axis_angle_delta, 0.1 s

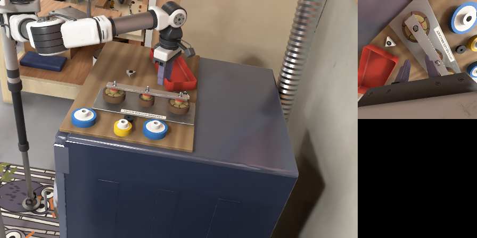R 755 -104 114, 0 0 -100, -39 -92 0, 38. Base. Camera 784 -1221 773, 3 81 -59, 99 7 15

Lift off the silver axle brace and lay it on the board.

position: -3.7 -3.0 1.0; rotation: 0.00 0.00 1.00 17.0
base: 0.0 0.0 0.0
